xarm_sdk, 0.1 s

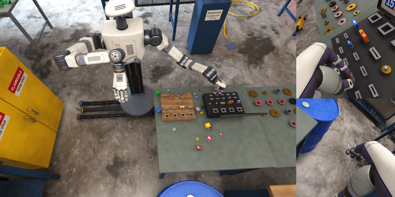R 518 15 1221, 0 0 -100, 100 0 0, 96, tips 15 -12 123, 21 106 124, 4 106 125, -13 107 122, -28 104 102. L 405 672 954, 18 -1 -98, -1 -100 0, 5, tips 15 -31 126, 15 -59 127, 6 -43 74, -10 -40 66, -21 -39 60. Base. Camera 1036 154 2019, -50 -1 -86, 5 100 -4
right.set_servo_cartesian([518.2, 15.1, 1220.7, 179.9, -0.2, 89.9])
right.set_gripper_position(850)
right.move_thumb(15.0, -12.0, 123.1)
right.move_index(21.1, 105.6, 124.2)
right.move_middle(3.9, 106.3, 125.3)
right.move_ring(-12.5, 106.7, 121.6)
right.move_little(-28.1, 104.4, 102.2)
left.set_servo_cartesian([405.0, 671.6, 954.3, 179.8, -10.5, -0.5])
left.set_gripper_position(46)
left.move_thumb(14.7, -31.2, 125.6)
left.move_index(15.4, -59.5, 126.9)
left.move_middle(5.9, -43.3, 74.4)
left.move_ring(-9.6, -40.0, 66.3)
left.move_little(-21.3, -38.9, 59.8)
base.move(0.0, 0.0, 0.0)

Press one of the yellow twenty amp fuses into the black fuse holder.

right.set_servo_cartesian([520.5, 19.0, 1219.8, 180.0, 0.0, 89.9])
left.set_servo_cartesian([406.2, 671.1, 941.3, 178.7, -10.1, -0.3])
left.set_gripper_position(0)
left.move_thumb(14.7, -47.3, 121.6)
left.move_index(16.4, -50.4, 123.8)
left.move_middle(5.6, -43.3, 73.9)
left.move_ring(-9.6, -40.0, 66.5)
left.move_little(-20.7, -38.9, 59.4)
base.move(0.0, 0.2, 0.0)
